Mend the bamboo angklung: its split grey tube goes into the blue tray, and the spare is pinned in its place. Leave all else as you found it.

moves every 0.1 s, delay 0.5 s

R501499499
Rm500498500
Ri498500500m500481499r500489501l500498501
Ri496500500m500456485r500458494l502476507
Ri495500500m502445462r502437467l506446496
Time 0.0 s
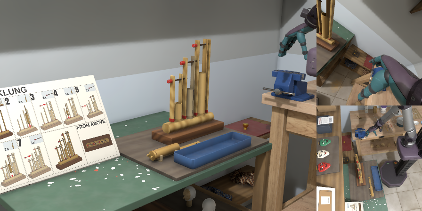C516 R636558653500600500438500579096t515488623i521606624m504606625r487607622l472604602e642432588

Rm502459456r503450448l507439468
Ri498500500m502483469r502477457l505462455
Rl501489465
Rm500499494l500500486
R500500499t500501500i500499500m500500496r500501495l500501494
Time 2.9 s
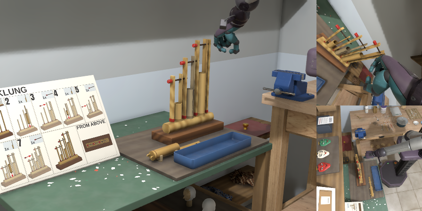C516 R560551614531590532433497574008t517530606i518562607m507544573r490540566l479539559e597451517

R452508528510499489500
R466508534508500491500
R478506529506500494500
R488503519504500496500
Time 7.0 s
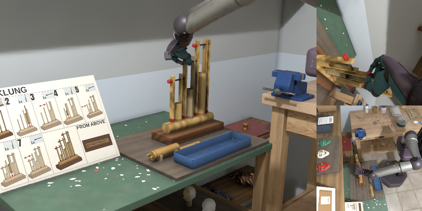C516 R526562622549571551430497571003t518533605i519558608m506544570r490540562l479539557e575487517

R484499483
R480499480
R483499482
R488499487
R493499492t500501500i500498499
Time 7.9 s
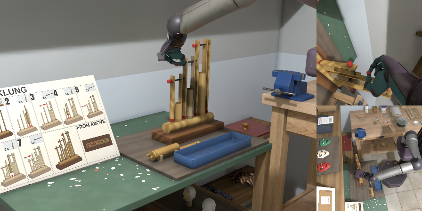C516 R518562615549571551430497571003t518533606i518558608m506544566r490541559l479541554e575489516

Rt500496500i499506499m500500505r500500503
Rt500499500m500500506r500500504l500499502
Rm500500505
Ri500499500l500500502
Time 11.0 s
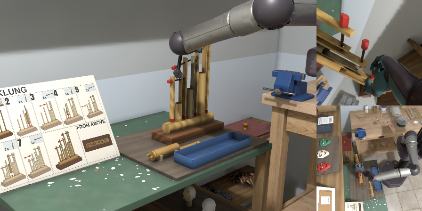C516 R534550630569517570429499571015t517526606i517568607m506543574r491540566l479539560e574509512

R503510501
R502505501500500500500
hold
R502500500
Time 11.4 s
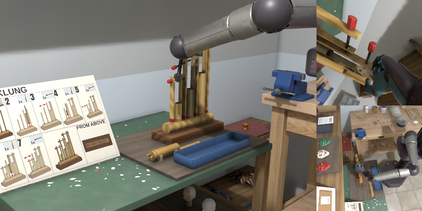C516 R535555631570517570429499571015t517526606i517568607m506543574r491540566l479539560e573512513

Rt500505500i500495500
hold
Ri500495500
Rt501502500i501495500
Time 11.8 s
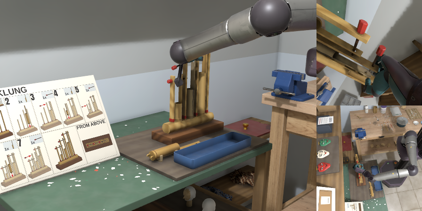C516 R536558632570517569430500571015t517526606i517568607m506543574r491540566l479539560e573514514

Ri501495500
Rt500502500i500495500
Rt500500499i500499499l500500499
Rt500502498i500499498m500500497r500500497l500500498
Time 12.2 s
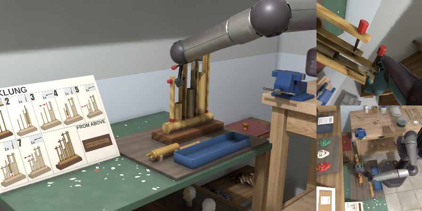C516 R536558632570517569430500571009t517530606i518564608m506543574r491540566l479539560e573514513

Rl500500497
Rt501504499i501496499m500500497r500500497
Ri501495499m500500497r500500497l501500497
Rt500503499m500500497
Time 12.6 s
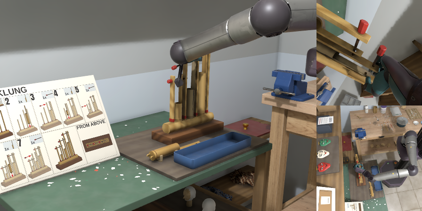C516 R536558632570517569430500571007t517530607i518561608m507543574r491540566l479539560e573514513

Rm500500497r499501498l500501498
hold
hold
R501489500m500501499r500501499l500501499
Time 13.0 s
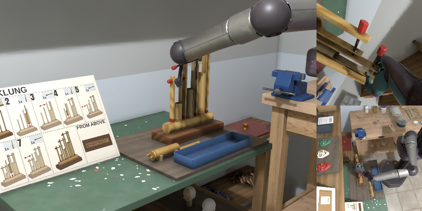C516 R536558632570517569430500571007t518531607i518561608m507544570r491540562l479539556e573514513

R501480499
R503478498
R506484495
R514492485
R522497475
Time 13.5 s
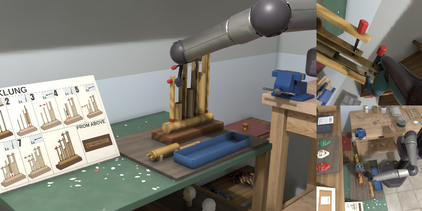C516 R536558632570517569430500571007t518531607i518561609m507544567r490540560l479540554e573513513

R527500466
R527501461
R519503454500500501500
R509504448499500501500
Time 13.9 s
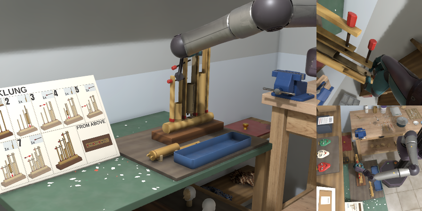C516 R536552631570517569430500571007t518531607i518561609m507544567r490541559l478541554e574509511

R498505442498500502500
R491506440498500502500
R487507439498500502500e519497479
R486507439498500502500e517499482
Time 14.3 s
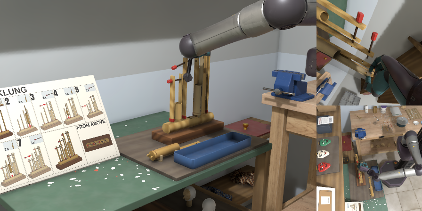C516 R544552620570517570429499571007t518531607i518561609m507544567r490541559l478541554e581508499

R485507438497500503500e516498484
R485506438497500503500e515498486
R485506439497500503500
R485506441498500502500
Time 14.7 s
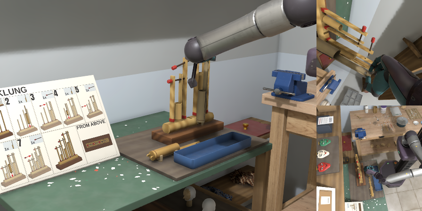C516 R544554600569520570429499570007t518531607i518561609m507544567r490541559l478541554e589505490

R488505451498500502500
R492504464
R496502478
R498501487
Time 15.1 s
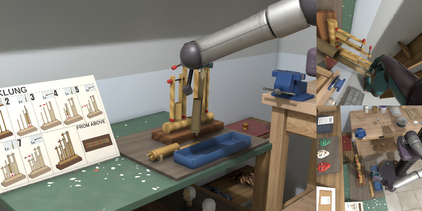C516 R539557579568524570428499570007t518531607i518561609m507544567r490541559l478541554e595505484

hold
R500500497
hold
hold
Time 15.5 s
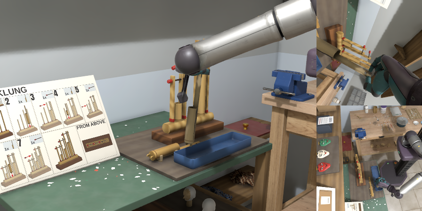C516 R535559564567527569428499570007t518531607i518561609m507544567r490541559l478541554e597505483

hold
hold
hold
R500499501t500502499i501495497r500501499
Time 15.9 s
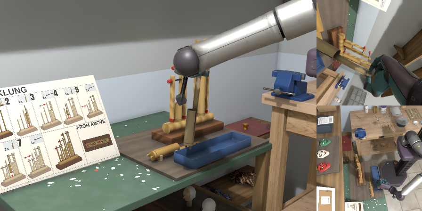C516 R534559561567527569428499570007t518531607i518561609m507544567r490541559l478541554e597505483

R500500501
hold
R501500501
hold
hold
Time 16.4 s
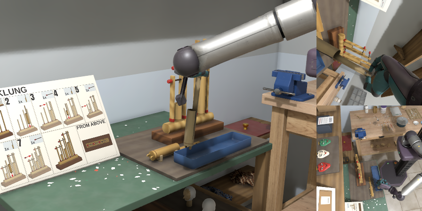C516 R534559561567527569428499570007t518531607i518561609m507544567r490541559l478541554e597505483

R510511510495500504500
R519523519490500508500
R526533526487500512500
R528536528486500513500
R529535529486500514500e506492496
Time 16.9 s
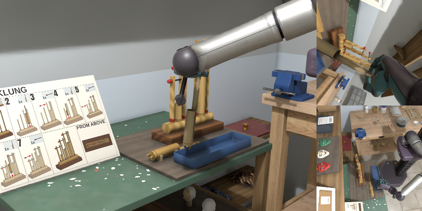C516 R534559561567527569428499570007t518531607i518561608m507544567r490542559l478541553e596505483

R530533529485500515500
R531530529485499516500
R532528528484499517500
R532527528484500517500
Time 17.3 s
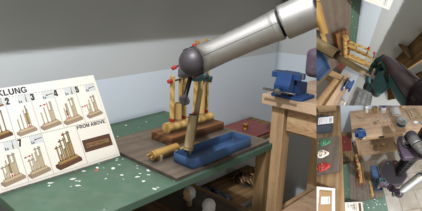C516 R539568567564540566429500570007t518531607i518561608m507544567r490542559l478541553e598502482

R531527527484500517500
R529529526484500517500
R527530525485500517500
R526532523485500518500
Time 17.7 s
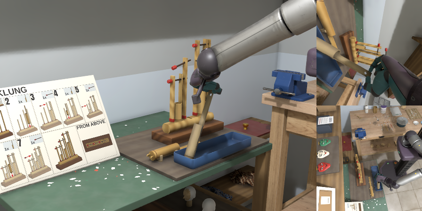C516 R550581578554563556428500570007t518531607i518561608m507544567r490542559l478541553e599498482

R524534521485500518500
R522535519484500518500
R520537518484500517500
R518538516484500517500
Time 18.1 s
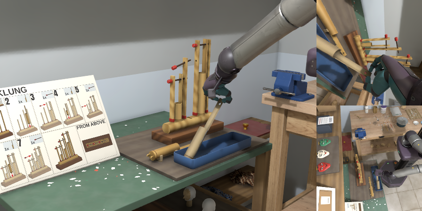C516 R558590585542579544428500570007t518531607i518561608m507544567r490542559l478541553e593492488

R515540513484500518500
R513541511484500518500
R512541509485500518500e473532571
R509534506487500515500e482532557
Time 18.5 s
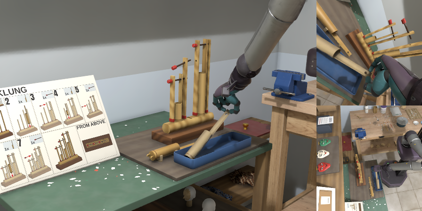C516 R565603592525593528429498570007t518531607i518561608m507544567r490542559l478541553e581489505

R507526504490500511500t499502499i500497499e489527541
R504515502t500501500i500499500
R503507501497500503500t500499500i500501500
Rt500496500i500503500
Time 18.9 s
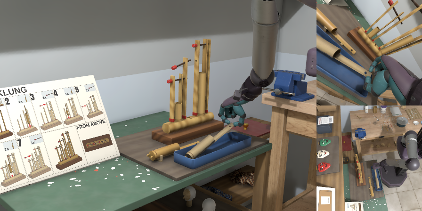C516 R569617596506599511429497571007t518531607i518561608m507544567r490542559l478541553e568495530

Rt500494500i500506500
Ri499506500m500499503r500500502l500499502
R501499500t499498499m500499505r500500503l500499504
Rm500500505r500501504
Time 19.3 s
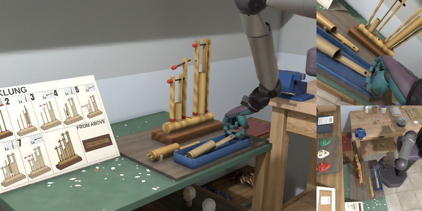C516 R570625597495600500430496571007t518531607i518561608m507544567r490542559l478541553e566502541

Rm500500504r500500502l501499504
Rt500501500r500500502l500500502
Rm500500502l500500502
Rr500500502l500500501
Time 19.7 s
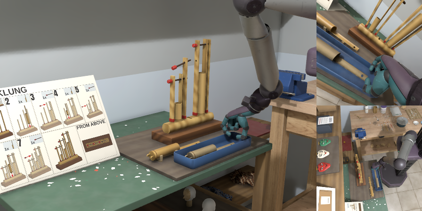C516 R570626597494600499430497571016t518525607i517568608m507544569r490542560l478540555e566503541

Rr500499501
hold
Rr500499501
hold
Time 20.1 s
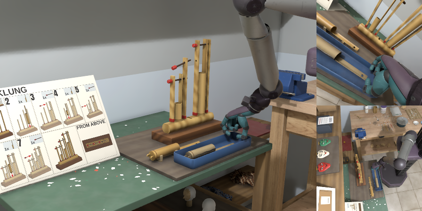C516 R570625597494600499430497571015t517526606i517568608m507544573r490542563l478539559e566502541

R497496498r500499501
R485487494499501498500
R469480488498501496500
R452484483497502494500e509460484
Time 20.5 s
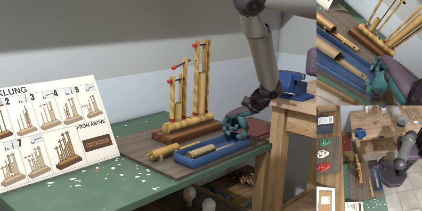C516 R570625597494600499430497571015t517526606i517568608m507544574r490541565l478539560e566502541

R445495480497502493500e508474483
R452511481497502493500e503496486
R468521484
R489523485499501497500
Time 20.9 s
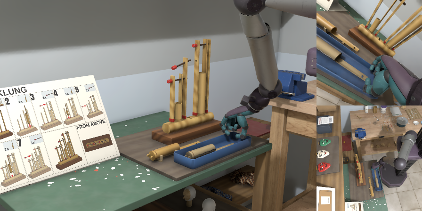C516 R567623596496600499430498571015t517526606i517568608m507544574r490540566l478539560e566497540

R503517485
R510509486
R511503489
hold
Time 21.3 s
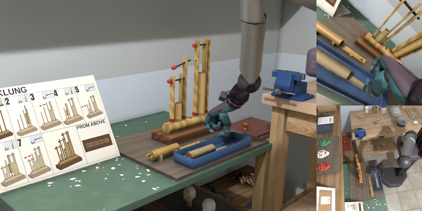C516 R550624589504600495432506573015t517526606i517568608m507544574r490540566l478539560e568492535

Ri500499499
hold
hold
hold
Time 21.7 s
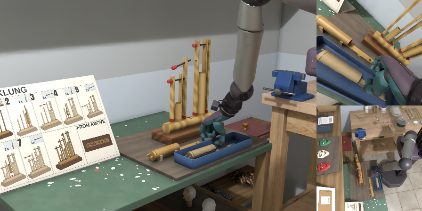C516 R551629584505600495432507573015t517526606i517569608m507544574r490540566l478539560e568496531

hold
R501499499
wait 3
R495485506500500504500i500499500
R488472514500500507500
R479472524501500513500
R474484529501500516500
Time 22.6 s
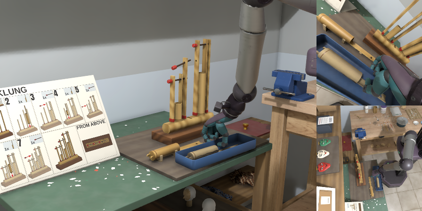C516 R552629583505600495432507573015t517526606i517568607m507544574r490540566l478539560e568496530

R476494527501500516500e495512521
R481498521500500513500e495514516
R489499513500500509500e497511509
R493498508
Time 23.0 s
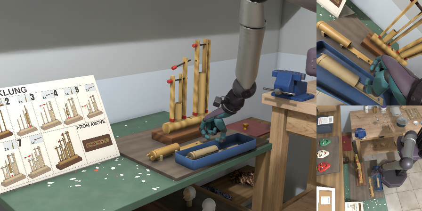C516 R548622587498600495432502573015t517526606i517568607m507544574r490540566l478539560e568491533

R497500504500500503500
hold
hold
R501499500
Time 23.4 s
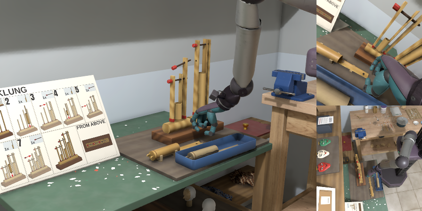C516 R539621595482598495432491573015t517526606i517567607m507544574r490540566l478539560e567495540

hold
hold
R502508501
R503518503
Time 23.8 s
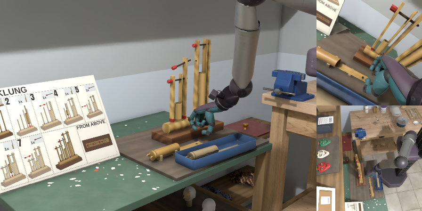C516 R538621596480598495433490573015t517526606i517568607m507544574r490540566l478539560e567496541

R503526504
R503527504501501500500
R502522503
R502515501
hold
R502503500
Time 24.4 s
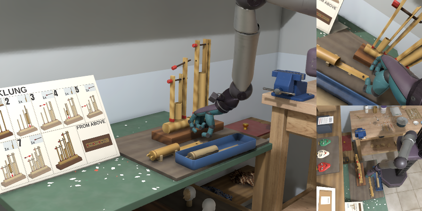C516 R539626597480598495433490573015t517526606i517567607m507544574r490540566l478539560e566500542

hold
Rt500505500i500495500
hold
Ri500495500
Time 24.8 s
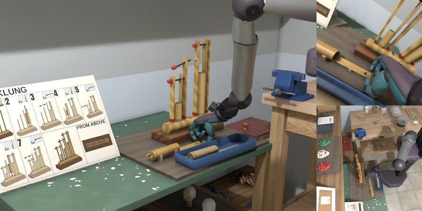C516 R539632598480598496433489574015t517526606i517567607m507544574r490540566l478539560e565507542

Ri501495500
Rt500499500i500499500
Rt500499499i500498499m500500499r500500499l501500499
Rt500500499m500500497r500500497l501500497
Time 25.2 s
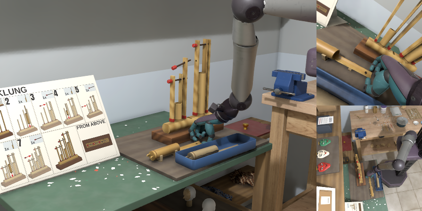C516 R539632598480598496433489574010t517529607i518564608m507544574r490540566l478539560e565507542

Rt501503499i501497499
Rm500500497r500500497l500500497
Rm500500497r500500497l500500498
Rt500502499i500496499m500500497l500501498
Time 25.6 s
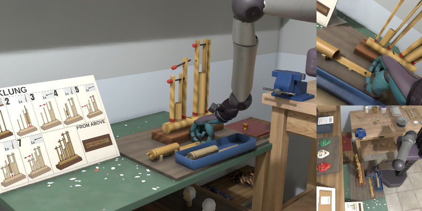C516 R539632598480598496433489574008t517530606i518561608m507544574r490540566l479539559e565507542

Rm500500497r500501498
Rm500500497l500501499
R500491499502500497500
R498477498505500490500
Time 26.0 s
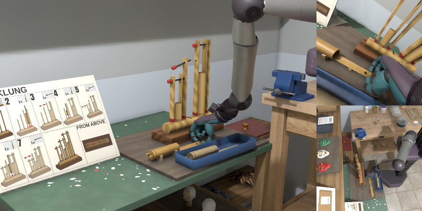C516 R539632598480598496433489574007t518531606i518561608m507544570r490540562l479539556e565507542

R496464496509500484500e509467459
R495457494512500480500
R494455492513501479500
R491454490515501480500
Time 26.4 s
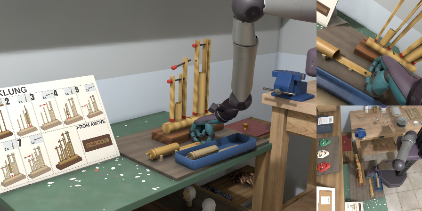C516 R539632598481598497433489574007t517531607i518561608m507544566r490541560l479540554e565507542

R488454488516501481500
R485455485516500481500
R482455482517500482500
R480457481517500482500
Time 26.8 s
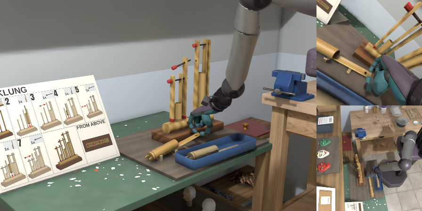C516 R538620596501600509431494572007t517531607i518561608m507544566r490541560l479540554e569496527

R479460479517500482500
R477462477517500482500
R475464476517500482500
R473465474517500481500
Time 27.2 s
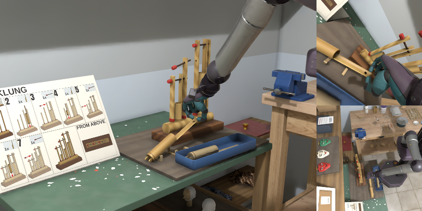C516 R534605593522594526431496572007t517531607i518561608m507544566r490541560l479540554e577494508

R471466473517500481500
R470467471517500482500
R471463472517500482500
R474455474517501482500
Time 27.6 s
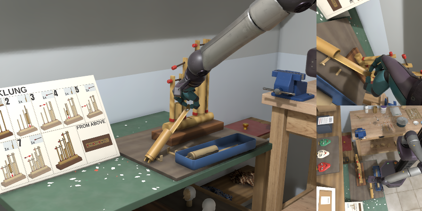C516 R526590585542578546430497571007t518531607i518561608m507544566r490541560l479540554e583499497

R486451487516501483500
R506454507514501485500
R525463527511500488500
R539473541509500490500
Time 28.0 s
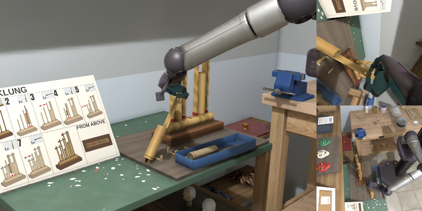C516 R517579577555560558429497570007t518531607i518561608m507544566r490541560l479540554e583506497

R546480547508500492500
R549483550507500492500
R549484551506500493500
R549484551506500493500e504503494
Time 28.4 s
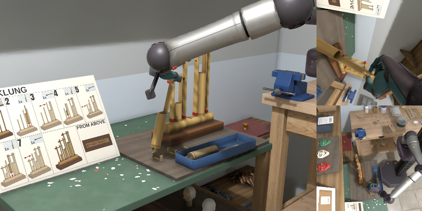C516 R516564577564539566429498570007t518531607i518561608m507544566r490541560l479540554e582506499

R544486554506500494500e499508500
R535489559505500495500
R524493557504500497500
R513496548502500498500
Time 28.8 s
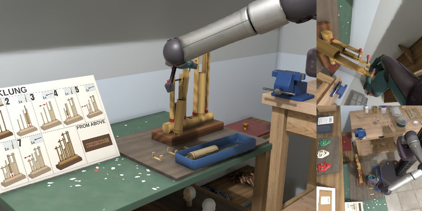C516 R531557594567527569429499570007t518531607i518561608m507544566r490541560l479540554e585503495

R505498533
R502499520
R501499510
R501499505
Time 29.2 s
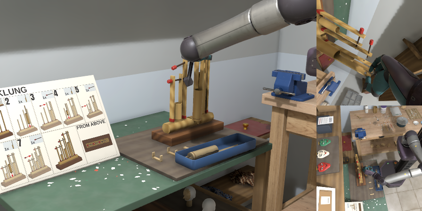C516 R544553613569519570429499571007t518531607i518561608m507544566r490541560l479540554e583505497

hold
hold
hold
hold
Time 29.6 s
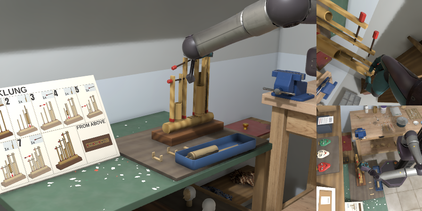C516 R544553622569517570429499570007t518531607i518561608m507544566r490541560l479540554e579507502

R493499509502500502500
R484499517504500502500
R483501519505500502500
R487503514504500502500
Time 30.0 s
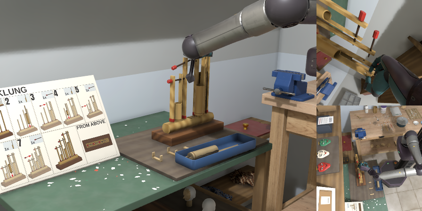C516 R544552622569517570429499570007t518531607i518561608m507544566r490541560l479540554e579507502

R494503507
R498503503
hold
hold
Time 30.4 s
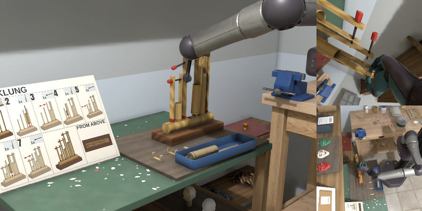C516 R540553626569516571429496570007t518531607i518561608m507544566r490541560l479540554e576510507

hold
hold
R501500496
R500501493
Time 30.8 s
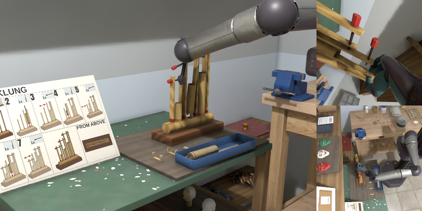C516 R538554628569516571429493570007t518531607i518561608m507544566r490541560l479540554e575513509

R501502491
R503502492
R506502493
R507502494
R505502497
